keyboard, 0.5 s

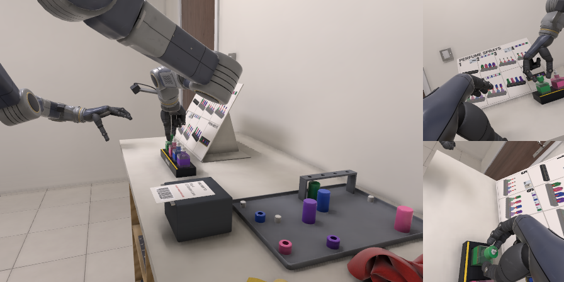R -146 227 1004, 1 100 0, 7 0 100, 28, tips 14 26 124, 23 68 125, 7 68 125, -10 40 66, -21 39 60. L -363 221 1110, 73 66 -15, -67 66 -33, 96, tips 15 12 123, 21 -106 124, 4 -106 125, -13 -107 122, -28 -104 102. Base. Camera 1149, 0 24 97, 100 -1 0

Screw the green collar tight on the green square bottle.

R> d2 f1 q41
